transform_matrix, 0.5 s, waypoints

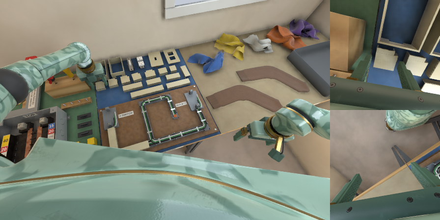R 277 -299 114, -1 0 -100, 0 100 0, 110. L 502 417 30, 0 0 -100, 42 -91 0, 58. Base. Camera 92 9 645, 45 6 -89, 14 -99 0
right matrix: -1.000 0.001 -0.007 0.277 0.001 1.000 0.001 -0.299 0.007 0.001 -1.000 0.114; gripper: 0.110
left matrix: 0.906 0.424 -0.001 0.502 0.424 -0.906 0.003 0.417 0.000 -0.004 -1.000 0.030; gripper: 0.058
base: 0.000 0.000 0.000

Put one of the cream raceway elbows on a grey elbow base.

right matrix: -1.000 0.001 -0.001 0.277 0.001 1.000 -0.001 -0.299 0.001 -0.001 -1.000 0.114
left matrix: 0.906 0.424 0.004 0.503 0.424 -0.906 0.009 0.417 0.008 -0.006 -1.000 0.029; gripper: 0.036
